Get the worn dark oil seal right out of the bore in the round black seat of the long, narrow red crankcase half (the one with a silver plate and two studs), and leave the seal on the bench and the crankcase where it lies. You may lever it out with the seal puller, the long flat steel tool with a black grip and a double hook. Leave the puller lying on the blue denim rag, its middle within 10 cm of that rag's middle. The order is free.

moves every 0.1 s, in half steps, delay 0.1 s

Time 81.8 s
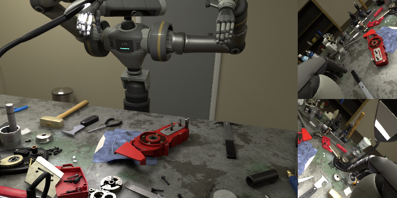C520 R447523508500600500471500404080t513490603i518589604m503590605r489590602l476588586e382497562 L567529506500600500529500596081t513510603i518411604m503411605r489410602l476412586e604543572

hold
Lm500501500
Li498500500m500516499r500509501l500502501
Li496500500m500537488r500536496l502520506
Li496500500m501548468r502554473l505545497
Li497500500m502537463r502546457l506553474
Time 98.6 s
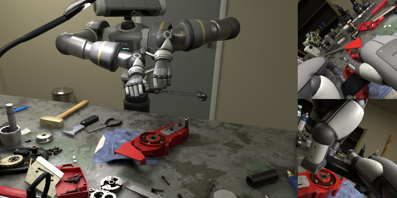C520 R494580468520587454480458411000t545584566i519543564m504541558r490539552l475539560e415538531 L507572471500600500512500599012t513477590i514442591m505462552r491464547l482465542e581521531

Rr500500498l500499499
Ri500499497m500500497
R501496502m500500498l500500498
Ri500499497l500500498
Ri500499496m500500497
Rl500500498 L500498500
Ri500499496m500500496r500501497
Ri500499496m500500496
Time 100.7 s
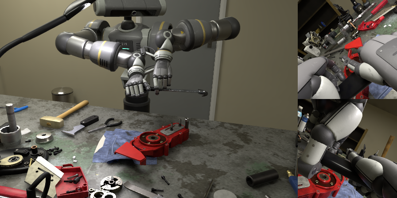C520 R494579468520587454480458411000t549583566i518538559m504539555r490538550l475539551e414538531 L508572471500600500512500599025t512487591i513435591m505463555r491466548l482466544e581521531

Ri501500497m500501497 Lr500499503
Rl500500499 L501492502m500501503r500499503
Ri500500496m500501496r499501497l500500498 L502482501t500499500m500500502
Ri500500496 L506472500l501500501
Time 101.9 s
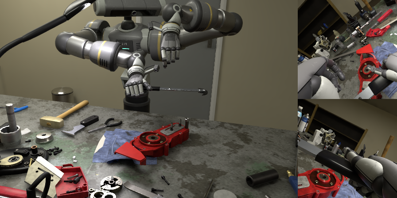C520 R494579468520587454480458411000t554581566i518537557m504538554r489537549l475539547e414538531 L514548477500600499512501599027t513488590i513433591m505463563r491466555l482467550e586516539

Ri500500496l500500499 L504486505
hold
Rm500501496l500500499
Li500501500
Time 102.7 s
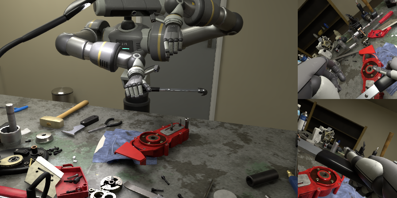C520 R494581469522587457476462411000t555581566i519537557m504538554r489537549l475539545e414539531 L516542479500600500512500599023t513485590i513436592m505463563r491466555l482467550e587516540

R496530524521516478500i500500496 L500472516t500498500i500505500
R496530524521516478500i500501497m500501498r500501498 L500470516i500505500
R499526525523516477500r500501499 L498470515t500498500i500505500
R501524525523516477500i500500497m500501497r500501497 L500470515t501496500i501505500
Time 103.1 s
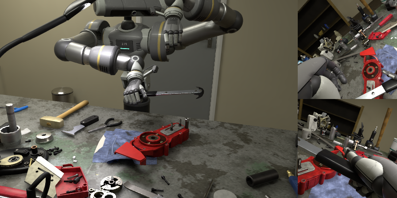C520 R494588475532589467461480410000t555581566i519537557m504538554r490537549l475539545e412545532 L516535482500600500512500599017t514482590i514442592m505463563r491466555l482467550e587514541

R503522524521516478500 L500472516t501496500i501505500
R502520522521516478500 L500472516t501496500i501505500
R504514522521516478500 L500472515t500496500i500505500
R503510520521516478500 L501478510i500505500
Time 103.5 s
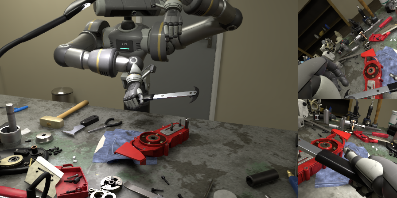C520 R494593480543587477449503414000t555581566i519537557m504538554r490537549l475539545e411552533 L516529486500600500512500599011t514478590i515448592m505463563r491466555l482467550e586511543

R503506520523516477500 L504496501500504500500t500496500i500505500
R503504518523516477500i500500498m500501498r500500499 L507518488500508500500t500496500i501505500
R507504517521516480500 L513538473500514500500t500496500i501505500
R508500514521516480500i500500497 L517550464500518500500t500496500i501505500
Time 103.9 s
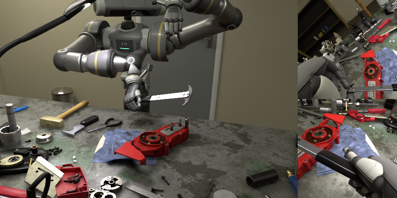C520 R495595485556582485441526424000t555581566i519537557m504538554r490537549l475538545e409557534 L517528486500600500515500599003t514474591i515453592m505463562r491466555l482467550e587512543

R508496514521516478500 L520556461500520500500t500496500
R506494513521516478500 L520558461500520500500t500496500
R505492511521514478500i500500495m500501495r500501497l500501499 L520558461500520500500t500496500
R507490509519516478500 L520558461500522500500t500495500e512536497
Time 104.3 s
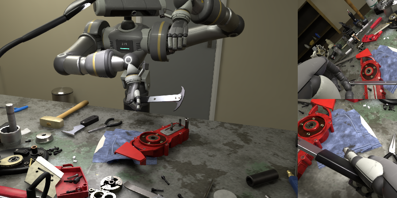C520 R498595488567574490438548438000t554581566i519537557m504538554r490537549l475538545e409561535 L521540477500600500529500596000t514470591i516458592m505463563r491466555l482467550e590519543

R506488507519516478500 L520556461500522500500t500495499i500500499
R505486505521516478500r500501497 L520556461500520500500t500499499i500501499
R505484503521516478500 L520556461498520501500t500498498i500503498m500500498r500500499l500500499
R507484502521516478500 L520558461500520500500t501498498m500500497r500500498l500500498
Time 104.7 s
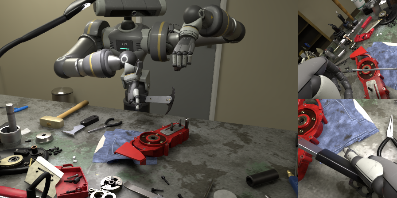C520 R499592490578562492441567455000t554581566i518536556m504538553r490537549l476538545e409565536 L525553468500600500544500590000t514466591i516457592m505463563r491466555l482467550e591526542

R511488501521516478500 L520558461500520500500r500500497
R512492499521516480500i501500495 L518558462500522500500m500500497l500500498
R512490497519514480500 L519556464500522500500r500499498l500499498
R512490497519514478500 L518556462498520501500m500500498
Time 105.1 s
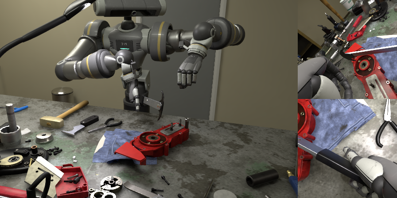C520 R501589490585551491448581472000t554581566i518536556m504538553r490537549l476538545e410569537 L529564461500600500557500582000t514467590i516458592m505463560r491466553l482467548e590528540

R509490495517514481500 L516548467498518501500r500499499
R505492496513512486500 L513538473500514500500
R504494499506506492500 L508522485500508500500
L503508495
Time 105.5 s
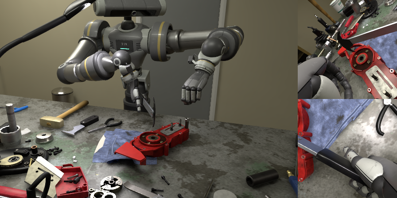C520 R504587489591539488460591491000t554581566i519536556m504538553r490537549l476538545e411572538 L533576452500600500569500572000t515467590i516458592m505463558r492465551l482466546e588530536

R500498500500500500500 Lt500498499
hold
hold
Li501502498
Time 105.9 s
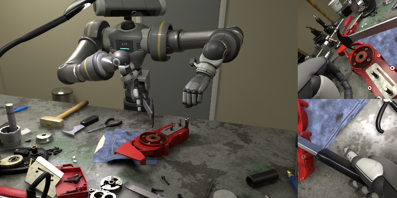C520 R504586489592537488462592493000t554581566i519536556m504537553r490537549l476538545e411572538 L534578451500600500570500572000t514467590i516458592m505463558r492465551l482466546e587530535

hold
R498500501 Lt501499499
hold
hold
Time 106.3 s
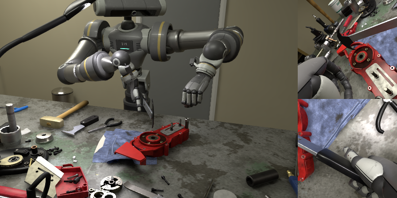C520 R504587489592537488462592493000t554581566i519536556m504537553r490537549l476538545e411572538 L534578451500600500570500572000t515467590i517458591m505463558r492465551l482466546e587530535

hold
R502500501502498499500 Lt500498499
R502502501504496499500 L497500503
R501506502 L484508519
R501512502500500500500 L470516535
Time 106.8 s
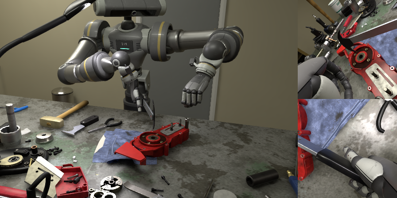C520 R504587489592537490462592494000t554581566i519536556m504537553r490537549l476538545e411573538 L533578452500600500570500572000t515467590i517458591m505463558r492465551l482466546e587530535

R499516502500500500500 L458522549
R498516501 L449526556500502500500
R498516501 L457532545e505516505
R500516500 L471536529e502516499
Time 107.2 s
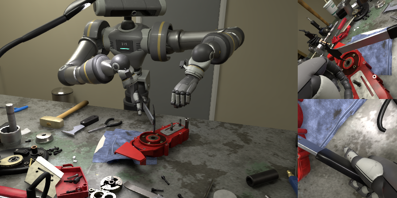C520 R504590489593537491463593495000t554581566i519536556m504537553r490537549l476538545e411574538 L525582462500600500570500571000t515467590i517458591m505463558r492465551l482466546e590531538

R500514500 L487540512e499508496
R501512502 L496540501
R501510502 L499540496
R501508502 L499540496
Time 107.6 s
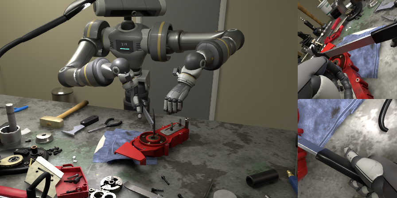C520 R504594489593537491463593495000t554581566i519536556m504537553r490537549l476538545e411576539 L521591465500600500570500571000t515467590i517458591m505463558r492465551l482466546e590533538

R499508502 L499532496
R499508502 L499526498i500501499
R499506502 L500522500
L500518500
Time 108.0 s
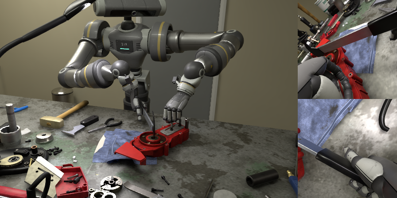C520 R504596490593537491463593495000t554581566i519536556m504537553r490537549l476538545e411577540 L520598464500600500570500571000t515467590i517458591m505463558r492465551l482466546e588534536

R499502502 L500516500
L500518500t500496498i500504498
R501498502500500500500 L501522502t501490495i501508495m500500499r500500499
R501494502504500501500 L502524501t502485492i502512492m500500498r500500498l500499499
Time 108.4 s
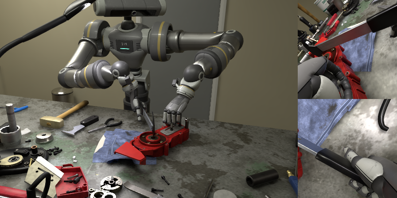C520 R504596490593537491463593494000t554581566i519536556m504537553r490537549l476538545e410578540 L520600464500600499571501571000t514468589i517459589m505463558r492465551l482466546e588534535

R501486502509500502500 Lm500500497l500499498
R500476500511500503500 Li502512493r500500498
R501470498514498504500 Lt502485493m500500498r500499498
R503468495516498504500 Lm500499498l500500499
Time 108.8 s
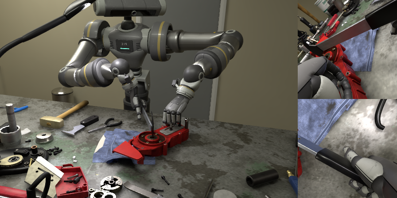C520 R504594491592538492462593500000t555581566i519536556m504537553r490537549l476539545e411576539 L520600464499600499571501571000t514467588i517459589m505463555r492465549l482465544e588534535

R504466493518500503500
R503466489518500505500r500501497e516450481 Lr500499499
R501470487516498506500m500501496e512446482
R501474489514498504500e513456486
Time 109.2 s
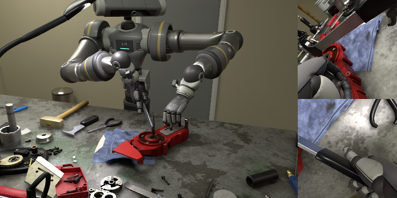C520 R504587490591541498460591512000t555581566i519536556m504537553r490537549l476539545e415568535 L520600464499600499570502571000t514467589i517459589m505462553r492464548l481465543e588534535

R501476489513500503500i500501497m500501498r500501498e513464488
R501474489513500503500r500501499e514464490
R504474491513500503500i500500496m500501497r500501497e518464489
R503474489514500504500i500501498m500501498r500501499e520464490
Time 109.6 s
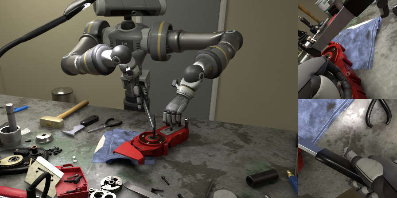C520 R504581488590543502458588521000t555581566i519536556m504537553r490537549l476539545e418560533 L520600464499600499570502571000t514467589i517459589m505462553r492464547l481465543e588534535

R501474489514500504500i500501497e523462492
R503472489514500504500m500501497r500501498e523460494 L503526503
R501468487514500504500r500501498e528460494
R500476485514500504500i500500495m500501495r500501496e529464494
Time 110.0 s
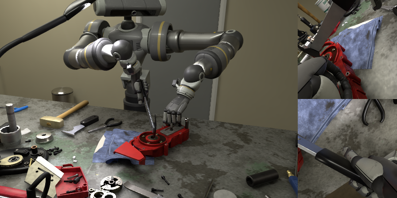C520 R505576487590544507456585530000t555581566i519536556m504538553r490537549l475539545e422552531 L520600464499600499570502571000t514467589i517459589m505462553r492464547l481465543e588534535

R502480485514500504500l500500499e532466495
R503480487514500504500e536466496
R502478485514500504500e539466499
R502480485511500503500l500500499e542468501 L503524503
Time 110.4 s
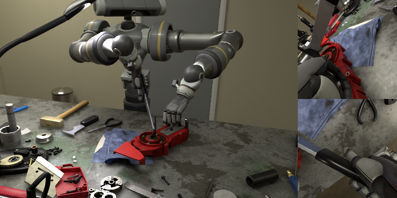C520 R505571484588545512454580539000t555581566i519536556m504537553r490537549l476538545e429545530 L520600464499600499570502571000t514467589i517459589m505462553r492464547l481465543e588534535

R501488489507500502500e525480501 L503516503
R501496496 L503508503
L503494503t502490495i501507495m500500502r500501501l501500501
Rl500501499 L503478503t501499499i500498499m500500505r500501503l500500503
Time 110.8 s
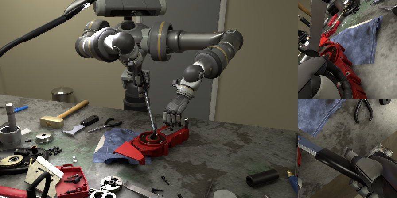C520 R505568482588545515453577544000t555581566i519536555m504537553r490537549l476538544e435541530 L520600464499600499570501571000t514466589i517459590m505462553r492464547l481465543e588534535

L500464500t501505501i499491501m500501508r500503506l501502506
L500466500t500506501i498491501r500502506l500501504
L500482500i499493502m500500504
L500496500i499497501m500500502r500500503l500500501
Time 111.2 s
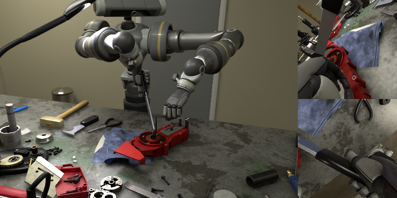C520 R505568482588546514453577544000t555581566i519536555m504537553r490537549l476538544e435541530 L520594464500600500570500571000t515469590i516452591m505463560r492466553l482467548e589533536

Ll500500501
hold
Ll500500501
Re504512501
Re509526502
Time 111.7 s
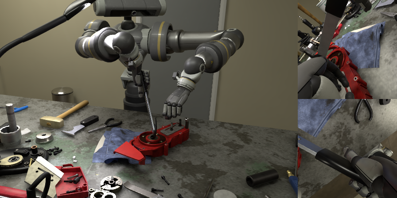C520 R506568482588545515453577544000t555581566i519536555m504537553r490537549l476538544e435541530 L520593464500600500570500571004t514472590i515449592m505463562r492466555l482467549e589533536

Re513530501
Re515528502
Re516526504
Re518524503
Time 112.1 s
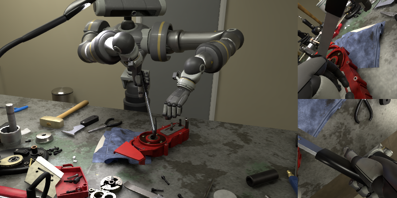C520 R505568482588545515453577544000t555581566i519536555m504537553r490537549l476538544e438547531 L520593464500600500570500571004t514472590i515449592m505463562r492466556l482467550e589533536

Re520522505
Re522520506
hold
hold
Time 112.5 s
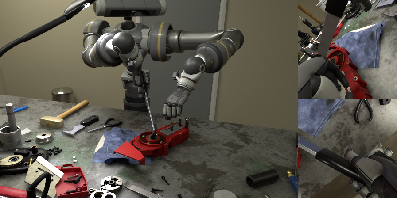C520 R505568482588545515453577544000t555581566i519536555m504537553r490537549l476538544e442552532 L520593464500600500570500571004t514472590i515449592m505463562r492466556l482467550e589533536

hold
R501494498502498501500 L498486501
R503486495507498502500e510452497 L500470500
R506480498507498504500e508432498 L507460496
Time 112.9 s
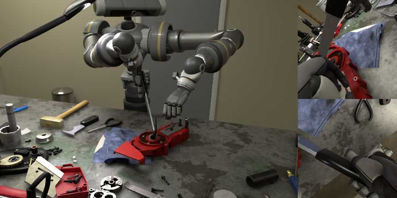C520 R506568482588546516453576544000t555581566i519536555m504537553r490537549l476538544e443550532 L520592464500600500570500571004t514472590i515449592m505463562r492466556l482467550e589532537

R501476496505502503500e508430500 L515454487
R496472495504502501500e507446504 L534452472e501498504
R496472499e503462503 L549450459
R499472504e487476499 L556452455
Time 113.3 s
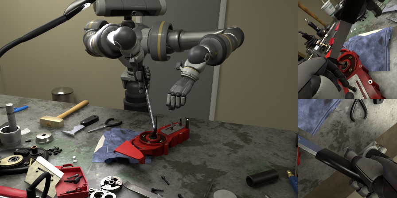C520 R506562481587546518452573548000t555581566i519536555m504537553r490537549l476538544e445537532 L524582461500600500570500571004t514472590i515449592m505463562r492466556l482467550e589531538

R497470511e474482497 L554450454
R492472525502500501500e459488495 L547456460500498500500
R491478534505500503500e449490496 L539464468
R490484540507500502500e443492495 L522480481
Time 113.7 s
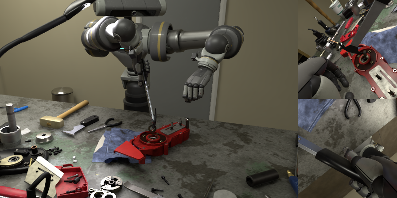C520 R505556484587546518451572549000t555581566i519536555m504537553r490537549l476538544e440532532 L536572451500600500570500571004t514472590i515449592m505463562r492466556l482467550e588529536

R490488546511500501500e443492497
R491496550511500501500e448490500 L500500500
R494502552509500504500e453488503
R500510552507500502500e457486504
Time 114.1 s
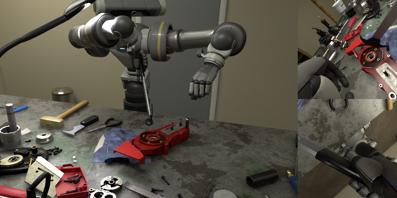C520 R503554494586546521451568555000t555581566i519536555m504537553r490537549l476538544e428531531 L539569449500600500570500571004t514472590i515449592m505463562r492466556l482467550e587528535

R504518551506498500500e464492504
R504522553504498501500e466500503
R505522555
R505520557
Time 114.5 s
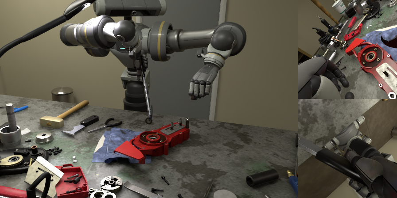C520 R504558506586545524450564558000t555581566i519536555m504537553r490537549l476538544e419529532 L539569449500600500570500572004t514472590i515449592m505463562r492466556l482467550e587528535

R505520557496500501500
R506522550494500500500
R504520538
R500516523496500501500
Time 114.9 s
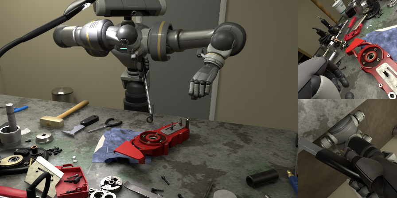C520 R505563518586546523450565557000t555581566i519536555m504537553r490537549l476538544e412531533 L539569449500600500570500572004t514472590i515449592m505463562r492466556l482467550e587528535

R499514513496500499500
R499518511491500498500
R496524516487498499500
R494530522481500499500e476512505
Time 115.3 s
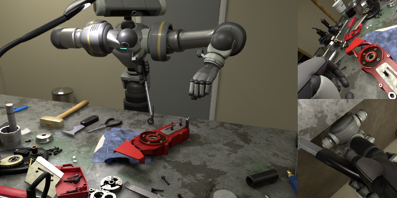C520 R506567522586546521451568555000t555581566i519536555m504537553r490537549l476538544e409533533 L539569449500600500570500572004t514472590i515449592m505463562r492466556l482467550e587528535

R493534529479500498500e471512506
R493532529480500495500e473504508
R494528524481500497500e477498506
R497522519485500498500e485498504
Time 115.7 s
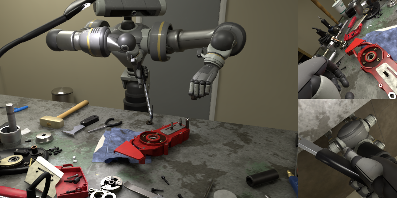C520 R505573527587546516452575546000t555581566i519536555m504537553r490537549l476538544e404535534 L539569449500600500570500572004t514472590i515449592m505463562r492466556l482467550e587528535

R497516511489500499500e491496505
R498506501494500500500e497496503
R500496494e502496499
R503488489e506494498
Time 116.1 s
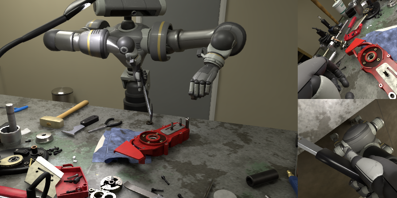C520 R504578530588546511454580538000t555581566i519536555m504537553r490537549l476538544e401535535 L539569449500600500570500572004t514472590i515449592m505463562r492466556l482467550e587528535

R503480487e506488498
R502470491
R501468496
R501478498
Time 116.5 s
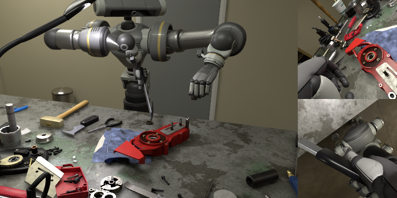C520 R504575528588546511454580538000t555581566i519536555m504537553r490537549l476538544e402533535 L539569449500600500570500572004t514472590i515449592m505463562r492466556l482467550e587528535

hold
hold
hold
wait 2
L508490514500504500500
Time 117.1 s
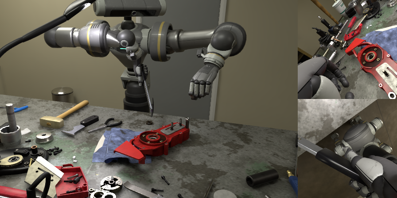C520 R505571527588546511454580538000t555581566i519536555m504537553r490537549l476538544e402532535 L539569449500600500570500572004t514472590i515449592m505463562r492466556l482467550e587528535

L515482531500508500500
L523472545500510500500
L528466555500514500500
L529464558500514500500
